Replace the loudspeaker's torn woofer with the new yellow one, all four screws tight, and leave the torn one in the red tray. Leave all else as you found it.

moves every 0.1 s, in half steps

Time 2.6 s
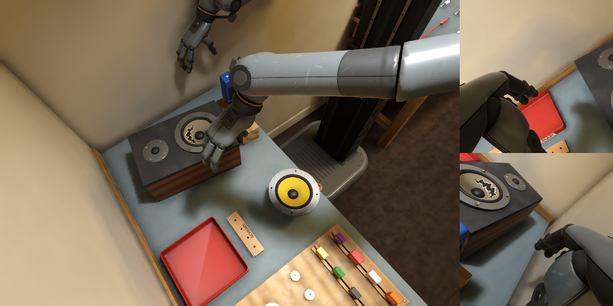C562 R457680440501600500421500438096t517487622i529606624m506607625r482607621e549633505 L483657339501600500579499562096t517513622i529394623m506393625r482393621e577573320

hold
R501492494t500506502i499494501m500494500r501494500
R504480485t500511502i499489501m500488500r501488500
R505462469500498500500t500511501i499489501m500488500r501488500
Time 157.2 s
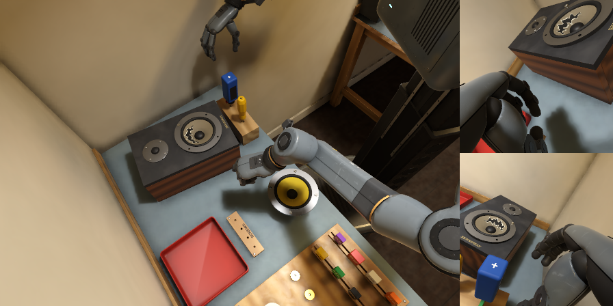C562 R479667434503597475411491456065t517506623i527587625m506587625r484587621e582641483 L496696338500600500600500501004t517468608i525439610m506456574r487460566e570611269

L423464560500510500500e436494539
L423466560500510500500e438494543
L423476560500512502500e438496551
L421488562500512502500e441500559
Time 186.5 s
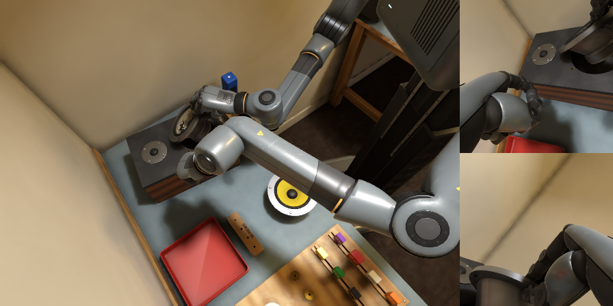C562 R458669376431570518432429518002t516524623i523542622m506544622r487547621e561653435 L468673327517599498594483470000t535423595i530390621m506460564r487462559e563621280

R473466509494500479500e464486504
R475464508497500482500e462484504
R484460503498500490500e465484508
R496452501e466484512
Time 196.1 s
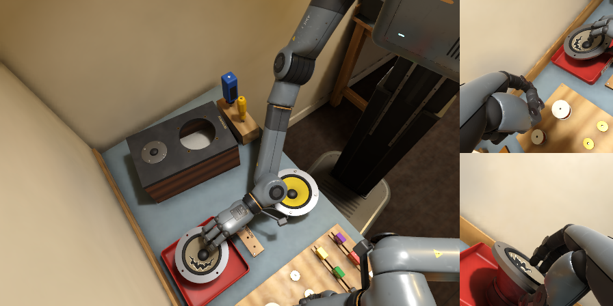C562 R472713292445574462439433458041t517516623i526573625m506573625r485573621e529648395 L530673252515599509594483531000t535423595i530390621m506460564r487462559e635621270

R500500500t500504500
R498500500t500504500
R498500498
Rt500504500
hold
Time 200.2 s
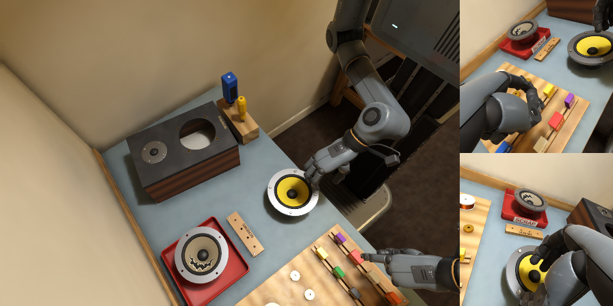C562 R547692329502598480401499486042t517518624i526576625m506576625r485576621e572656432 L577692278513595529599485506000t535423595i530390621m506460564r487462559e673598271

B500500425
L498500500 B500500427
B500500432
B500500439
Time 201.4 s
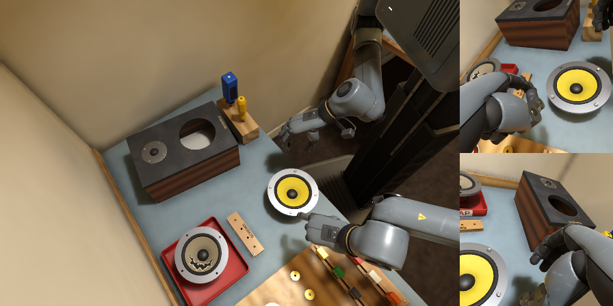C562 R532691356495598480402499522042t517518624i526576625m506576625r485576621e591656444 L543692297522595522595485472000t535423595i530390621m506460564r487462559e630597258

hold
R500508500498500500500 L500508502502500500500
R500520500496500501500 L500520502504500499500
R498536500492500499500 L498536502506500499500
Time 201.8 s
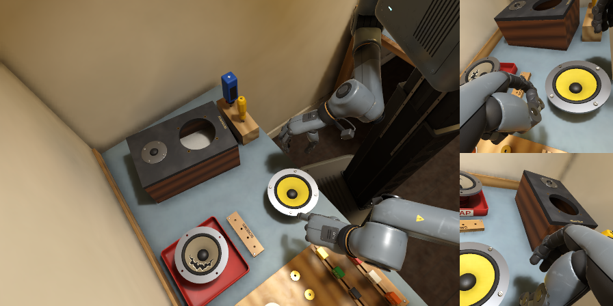C562 R532693356495598479402499521042t517518624i526576625m506576625r485576621e591656444 L543694298522595524595485472000t535423595i530390621m506460564r487462559e630599258

R496548501488500500500 L497550505508500501500
R498554502486500500500 L497554507510500500500
R498554500486500500500 L499552506510500498500
R498542500490500500500 L499540504506500499500
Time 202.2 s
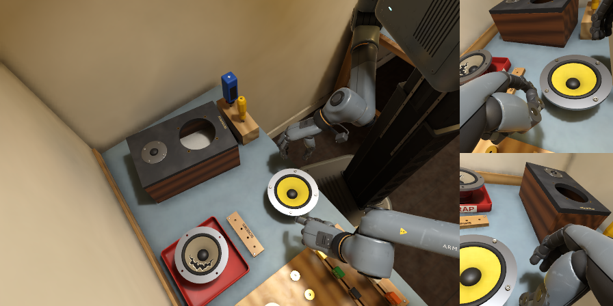C562 R532705355495595470402501521042t517518624i526576625m506576625r485576621e591655448 L542705299523593530595487470000t535423595i530390621m506460564r487462559e627609260

R498524500494500501500 L500526502504500501500
R500510500 L500512500
hold
hold
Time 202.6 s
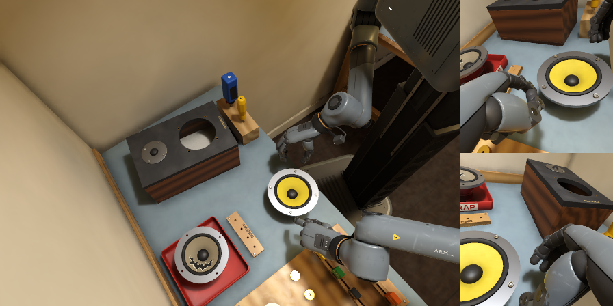C562 R531708355494594467402501521042t517518624i526576625m506576625r485576621e591655449 L542708299522592532595488470000t535423595i530390621m506460564r487462559e627612261

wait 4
L500500498
hold
hold
hold
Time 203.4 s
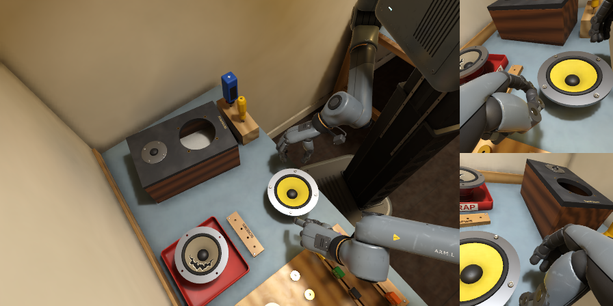C562 R531708355494594467402501521042t517518624i526576625m506576625r485576621e591655449 L542708299522592532595488470000t535423595i530390621m506460564r487462559e627611261

R500512500e492500501 L500510502
R500524500e490502500 L501522504
R498534498e493502495 L501534504
R499538494e494502491 L499538504
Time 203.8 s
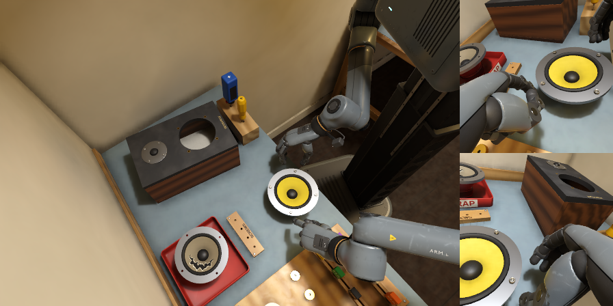C562 R531713355494594467402501521042t517518624i526576625m506576625r485576621e590656449 L542713300522592532595488470000t535423595i530390621m506460564r487462559e626615263

R498530490 L500530510
R499516484 L501516516
R499506480 L501508520
R501502480 L502502524
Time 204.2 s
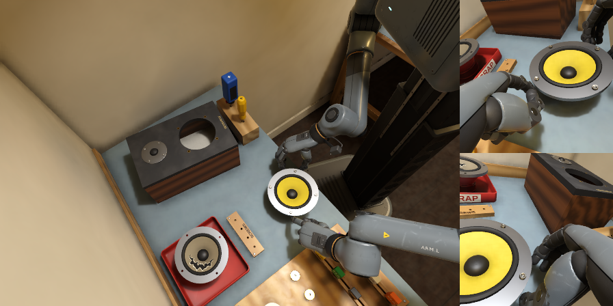C562 R531717351494594467402501522042t517518624i526576625m506576625r485576621e589656445 L542717303522592532595488470000t535423595i530390621m506460564r487462559e625619265

R500500478 L502500522
R500496474i500498500 L503500528
R500490474 L505498528i500497499
R502486477496498501500t504501500i499495500 L507496527
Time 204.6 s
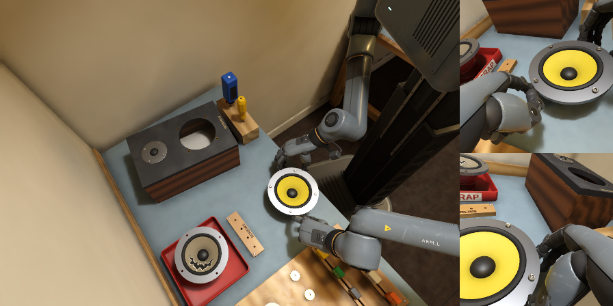C562 R530718350494595469403502523045t512516623i527580625m506576625r485576621e588657442 L542717304521593531595487473000t535423595i529394622m506460564r487462559e627620265

R503478479t505504500i500497500m500499500r500496500 L504488526i501494498
R503470481t506509500i500496500m500498500 L502478526
R503466481t507512499i500494499m500497499 L502470524
R503466481 L502470524504510501500
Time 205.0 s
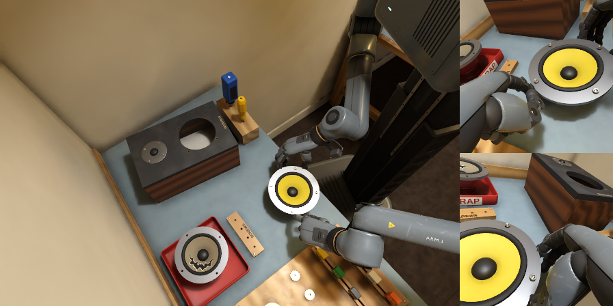C562 R530714349494595468403502523042t510520623i527582625m506574624r485573621e589657443 L542714304522593531596486474000t535423595i529395623m506460564r487462559e628618265

R503468481t507508499 L502474524i501492497
R503474483t507505500i499493500 L500478524
R503482483t508503501i499494500m500501501 L500484524i501491496
Rt508502501 Li501490496
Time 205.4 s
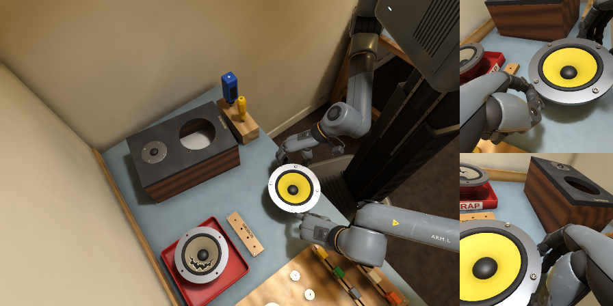C562 R530711349494595468403502523040t509521622i527583625m506573624r485572621e590656443 L542711304522592531596486474000t535423595i529395623m506460564r487462559e629616264

Li501489496
Rt508502500i500494500m500501500 L502494524i501488495
R501488482t507500501i500495500 L500492524i501488495
R499478484e491502495 L498482525i501488495
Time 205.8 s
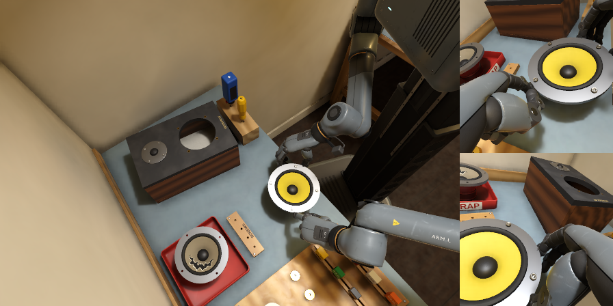C562 R530711349494595468403502523043t510520623i527583625m506575624r485572621e590656443 L543710304522592531596486474000t535423595i529392621m506460564r487462559e629616264

R497464484t507502501e491500497 L495468527i501489495
R492442489t508505500i499494500e495500497 L489448530
R486422492496498501500e493500497 L482426536505512503500i501491495
R478410500e466502506 L471412542505514503500i501491496
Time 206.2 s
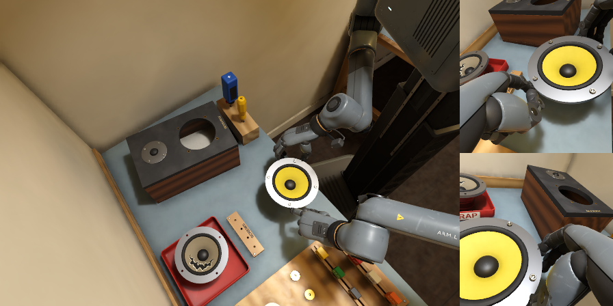C562 R528701351494595468403502524043t510519623i527583625m506575624r485572621e589656444 L540701306522592531596485474000t535423595i530389620m506460564r487462559e628611262

R466402504498500500500t507504500e458502505 L461404547i501492496
R455406510t507505500i499493500m500499500e467502498 L450408553505514503500
R446414515498498500500e473500495 L439416559507516503500i501493497
R439430523498500502500t507506500i499492500e471500497 L432430564507516503500i501493497
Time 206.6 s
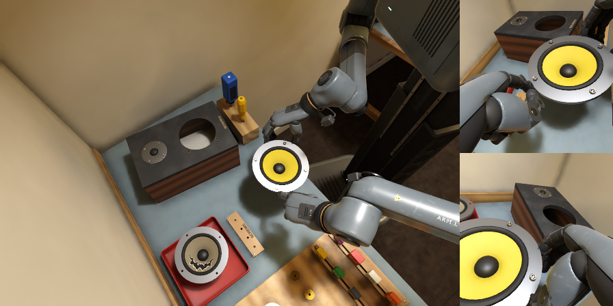C562 R518683357493595468403502526043t510520623i527583625m506574624r485572621e582656446 L529683311523592530595485473000t535423595i530389620m506460564r487462559e622609259

R431444526498500502500e478500492 L425444570507516503500
R426460531498500500500t507505500e478500492 L419460573505518503500
R421472534498500500500 L414472576505518503500i501493497
R417484537498502502500 L410482578507518503500i501493497
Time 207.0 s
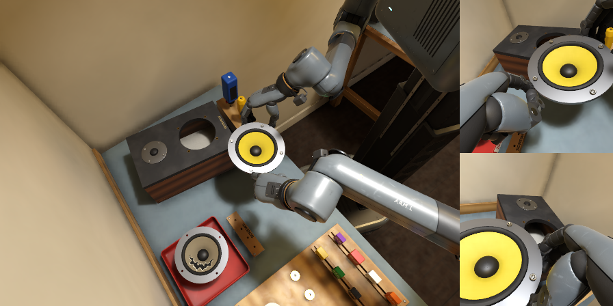C562 R502675367492595469404502529042t510520623i527583625m506574624r485572621e578656447 L511676321524592530594485470000t535423595i530389620m506460564r487462559e604618263

R417488537496502503500t507504500i499493500 L410486578507520505500i501494497
R417488537498500500500 L410488578
R415488537498500502500 L410488580505518505500
R415488537498500502500e451490508 L412488578505518505500
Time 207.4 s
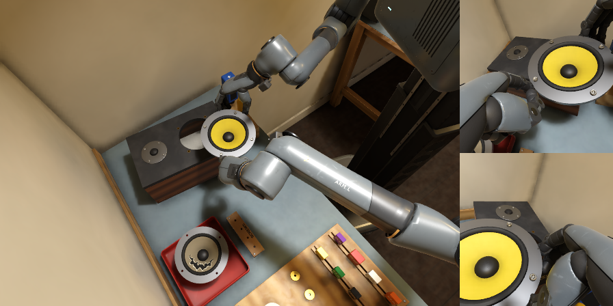C562 R484674378491595469406502533042t510520623i527583625m506574624r485572621e571655449 L491675333526592529593484467000t535423595i530390620m506460564r487462559e583624272

R415490537498500502500e449488509 L412490578505518505500
R415492537498500502500e450486506 L414492580
R422496532498500502500e454486504 L421494574507516505500
R437500523 L438498565
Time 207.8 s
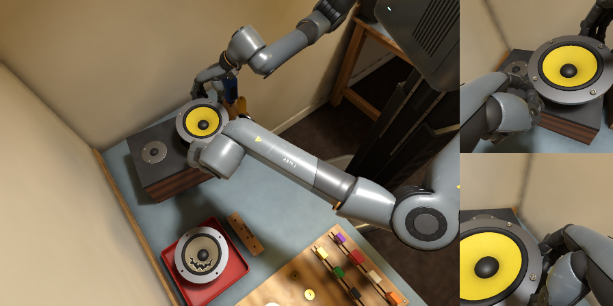C562 R465675390491595469407502535042t510520623i527583625m506574624r485572621e562652451 L471676344527592528592484463000t535423595i530390620m506460564r487462559e564624285

R455506512500498502500 L457506556505514505500
R477516498502498502500 L481516542i501494498
R492524487502496502500 L497522531
R501528482504496501500 L504528526
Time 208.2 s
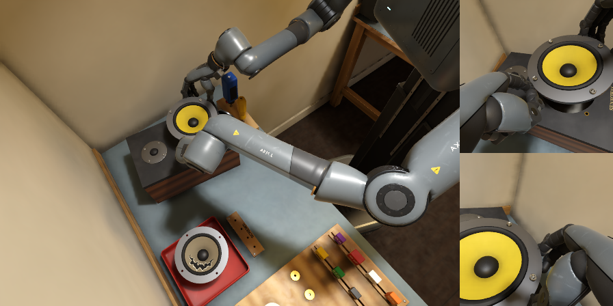C562 R459680394491595471407502536042t510520623i527583625m506574624r485572621e558651452 L464681348527592528591484463000t535423595i530389620m506460564r487462559e557624293

R503528479 L506528525
R501526480502496502500 L506526525
R501522482502496502500 L507520527
R503512481 L507510527
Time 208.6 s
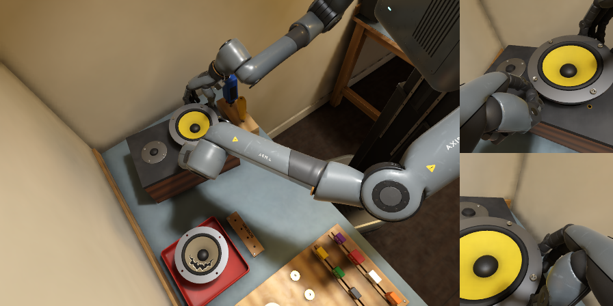C562 R458688394491596475407501536042t510520623i527583625m506574624r485572621e559651451 L464688348527592528592485463000t535423595i530390621m506460564r487462559e557626295

R503504481500496502500 L506502525
R503496481 L506494525
L506492525i501493497
hold
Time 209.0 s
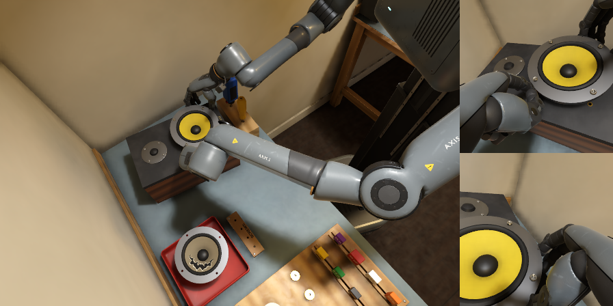C562 R459689394491597476407501536042t510520623i527583625m506574624r485572621e559651451 L464690348527592528592485463000t535423595i530390621m506460564r487462559e557626296

Li501493496
Li501492496
R503492479498496498500 L506488525504512501500i501493496
R503496479 L506488525502512500500
R501500480499496496500 L504490526498512500500
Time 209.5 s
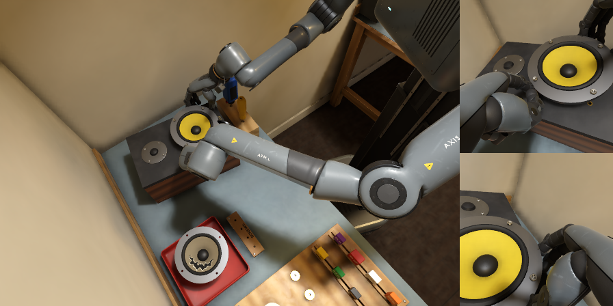C562 R459690394492597475407502536042t510520623i527583625m506574624r485572621e559651450 L464690348528592527591483463000t535423595i530390620m506460564r487462559e557626296

R500504478499496494500 L506490525496512499500i501494497
R500504478499496494500 L506490525496512499500i501494498
R502504477499496496500 L504490526496512499500i501495498
R502500477497496496500 L506490525498512498500i501494498
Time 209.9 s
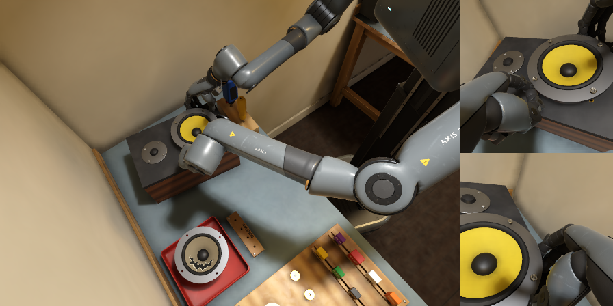C562 R459692394497597477407506536042t510520623i527583625m506574624r485572621e557651449 L464690348531593520591478464000t535423595i530390620m506460564r487462559e555624298

R504502477 L506490525500512498500
L504492526
R503502479
hold
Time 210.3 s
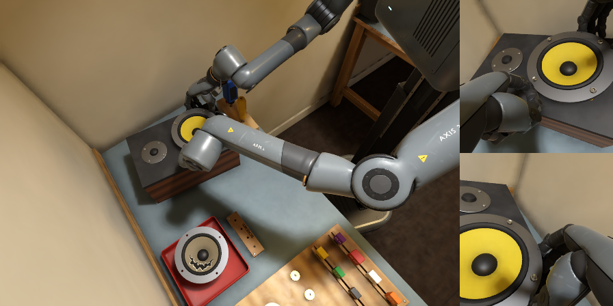C562 R459693394498597477407507536042t510520623i527583625m506574624r485572620e556651448 L464690348533593517590475465000t535423595i530390620m506460564r487462559e554624299

hold
R504504477498496498500 L504492526505512503500i501495498
R504506477501496496500 L504492526503512504500
R504508477503498495500 L504494526501512504500
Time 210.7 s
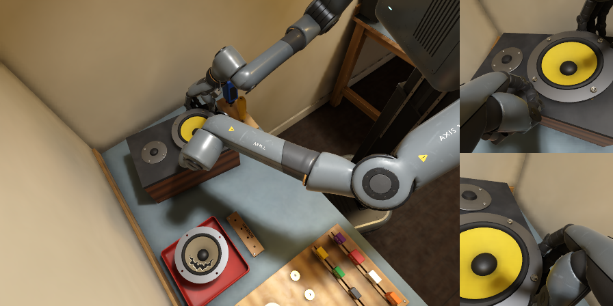C562 R459693393499598480407507536042t509520623i527583625m506574624r485572620e556651448 L465690348532593515590475465000t535423595i529390621m506460564r487462559e554624299

R504508475504498497500 L504496526501514504500
R506508475504496499500t508505500 L504496526499514504500
R506508477504496499500t508506500i499493499 L504496526499512506500
R504508477504496499500 L505496528499512508500
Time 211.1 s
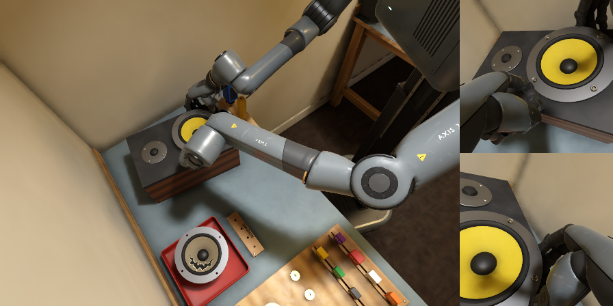C562 R459693393499599486407504536042t509520622i527582625m506574623r485572621e554651446 L465692347530595510591475466000t535423595i529391621m506460564r487462559e554624299

R504506477504496499500t508507500i499492500 L507496527499514508500
R505504479504496501500 L504496526499514508500i501493497
R505504483504496501500t508506500e491498497 L504498524501512508500
R506502487504496501500i499492500 L505498519
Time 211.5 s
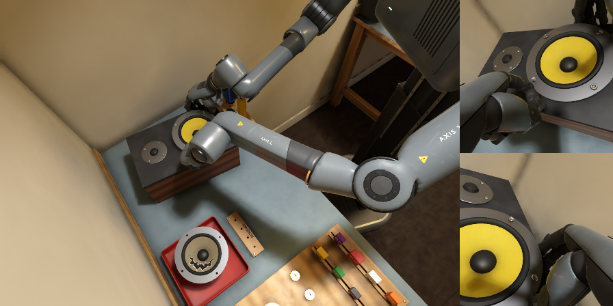C562 R459694393497600492406500535041t510521623i527583625m506574624r485572621e553650446 L465692347526596506591478466000t535423595i529391621m506460564r487462559e555625298

R505502491 L505500515505510505500i501492496
R503500493502496502500t507505500 L504500511
R504500497504496501500 L504500510505508503500i501492496
R502500500504498501500 L501500506505508503500
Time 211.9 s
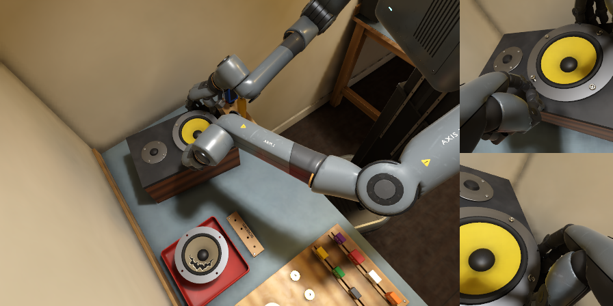C562 R459694394497600495406499534040t514521623i527581625m506574624r485572621e553650447 L465693347523597507592480465000t535423595i530389620m506460564r487462559e556626297

R503498504502498502500t504503500i500495499 L500500502505506503500i501494498
R503498508502498502500t503501500i500497499m500501500 L500498498
R502496512t502500500 L499494492504504501500
R502494512500498502500t501498500i500499500 L498494488i500498499
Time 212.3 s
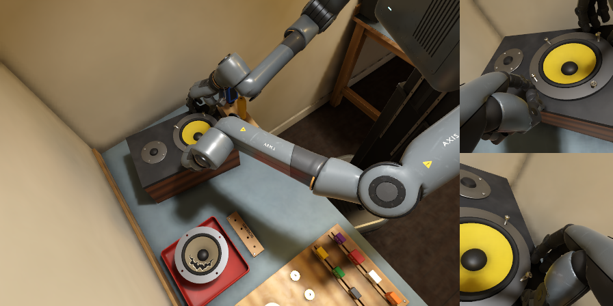C562 R460693396496600496406498533038t517522623i526578624m506575624r485572621e554650448 L465692346522597509591482463000t535423595i530383618m506460564r487462559e557626296

R502496512t500495500i500498500m500501500r500504500 L500496486504502499500i500503501
Rm500501500 Li499506502
R500498502t500497501 L499500496
Li500504502
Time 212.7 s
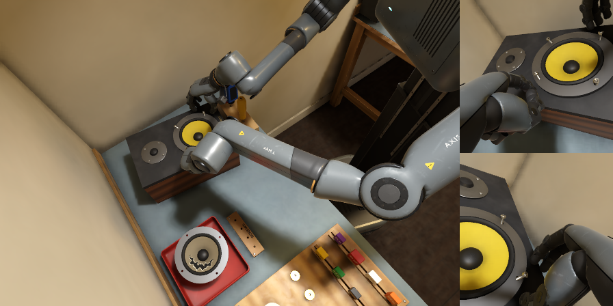C562 R460693397496600496406497533042t517517623i526576624m506576624r485576621e554650450 L465692344523597510591482462000t535423595i530389620m506460564r487462559e557625295

hold
L500498502
R500502500 L499500504
R500504498 L497502507
R499504492 L498504511
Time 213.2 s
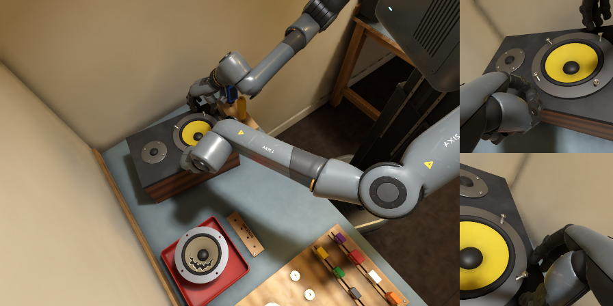C562 R460693397496600496406497533042t517517624i526576624m506576624r485576621e554650449 L464692345523597510591482462000t535423595i529390621m506460564r487462559e556625296

R498502486 L501502516
R497500484 L503500518
R497500484 L503500516e498496500
R498500488 L503500518i500499499
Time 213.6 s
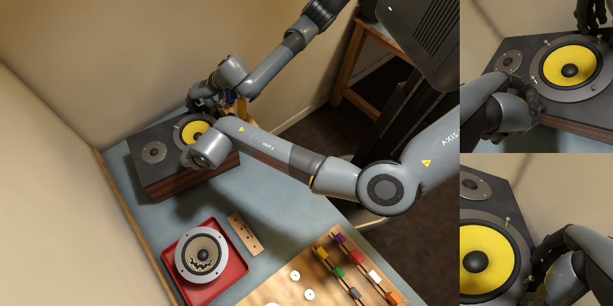C562 R459693395496600497406497533043t516517624i526577624m506576624r485576621e553650447 L464693347522597509591482463000t535423595i529391621m506460564r487462559e556625297

R498502490 L503500518
R499502492i500498500 Li500497499
Rt503501499i500498501 L503502518i500497499
R499502494t503502499 L505502517
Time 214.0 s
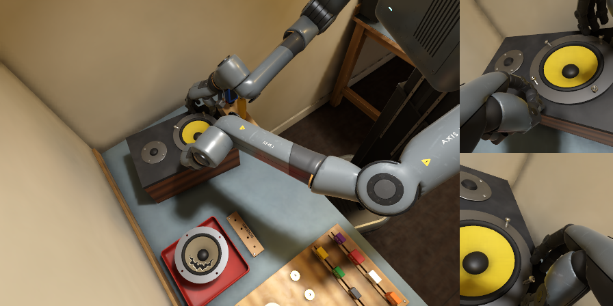C562 R459693394495600497406497534043t515517624i526577624m506576624r485576621e553650447 L464693347522597509592482465000t535423595i529393622m506460564r487462559e556625297

L505502517502504500500i501495498
R499504494498496500500t503502500 L507502517
R497504492498494500500t503502500 L507500517502504500500i501495498
R497504492498494498500t503502500 L507500517504502497500i501495498
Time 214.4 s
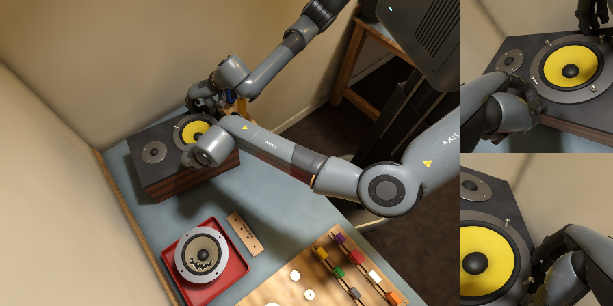C562 R459693395495600497405496532043t516517623i526576625m506576624r485576621e553650448 L465693348521597509593483466000t535423595i529391621m506460564r487462559e557626296

hold
R501504492t504503500 L502500514502508500500
R502504489498502500500 L498500513502512500500i501495498
R504504489498504500500t504503501i500499499 L496500513504514499500
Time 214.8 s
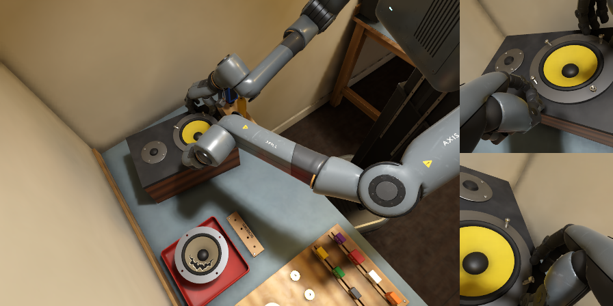C562 R459693395495600497406496533042t516517623i526576625m506576624r485576621e553650447 L465693348522597509592482466000t535423595i529391621m506460564r487462559e556626297

R505504491498506498500i500498499 L494500513504514499500
R505504491t504502501
L498500514502508500500i501494498
R501504492i500495499 Li501493498
